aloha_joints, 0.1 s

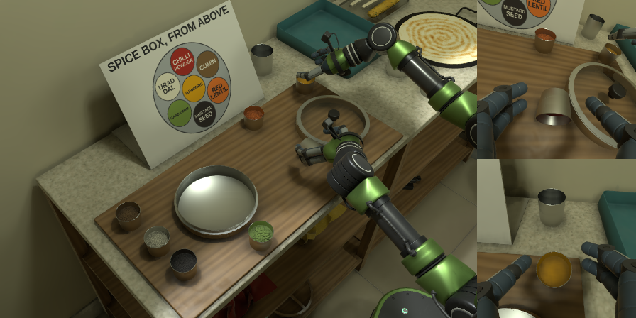R joints 20 9 98 44 -70 58, 672 -350 103, 76 -23 -61, -20 -97 12, 62, tips 0 -40 145, 12 39 146, -12 39 146. L joints -25 -2 104 57 -55 62, 544 -92 94, 71 -42 -56, -39 -90 17, 73, tips 0 46 145, 12 -44 147, -12 -45 147. Torso joints 649. Camera 304 726 990, 32 -57 -76, -87 -48 -1
[-0.440, -0.040, 1.820, 0.994, -0.962, 1.075, 0.58, 0.000, 0.046, 0.145, 0.012, -0.044, 0.147, -0.012, -0.045, 0.147, 0.342, 0.152, 1.715, 0.772, -1.228, 1.012, 0.49, 0.000, -0.040, 0.145, 0.012, 0.039, 0.146, -0.012, 0.039, 0.146, 0.649]

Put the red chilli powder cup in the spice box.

[-0.470, -0.054, 1.821, 0.998, -0.920, 1.083, 0.58, 0.000, 0.046, 0.145, 0.012, -0.045, 0.147, -0.012, -0.045, 0.147, 0.342, 0.153, 1.714, 0.772, -1.227, 1.012, 0.50, 0.000, -0.041, 0.145, 0.012, 0.039, 0.146, -0.012, 0.039, 0.146, 0.649]
